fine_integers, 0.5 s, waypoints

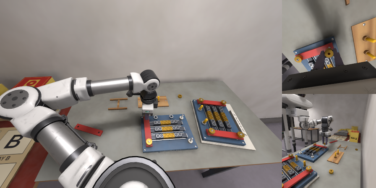R 556 -90 82, 0 0 -100, 98 -21 0, 27. Base. Camera 250 -12 551, 70 -11 -71, -15 -99 0
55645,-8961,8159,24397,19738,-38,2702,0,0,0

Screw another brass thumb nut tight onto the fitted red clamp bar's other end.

55812,-8846,7628,24393,19745,-20,1899,-24,25,1
